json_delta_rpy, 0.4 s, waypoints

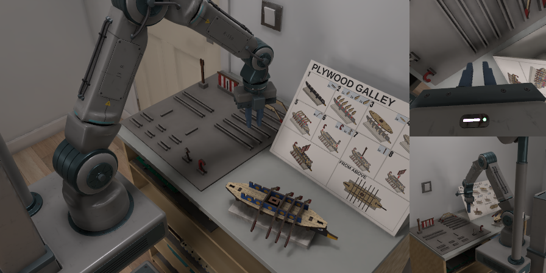R 544 -83 114, 0 0 -100, 85 -53 0, 20. Base. Camera -158 -674 840, 50 58 -65, 73 -68 -5

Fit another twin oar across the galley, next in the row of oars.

{"arm": {"position": {"x": 146.3, "y": 71.3, "z": -18.4}, "rotation": {"roll": 0.0, "pitch": -0.3, "yaw": 27.8}}, "base": {"forward": 0.1, "left": 0.0, "turn_left": 0.0}}
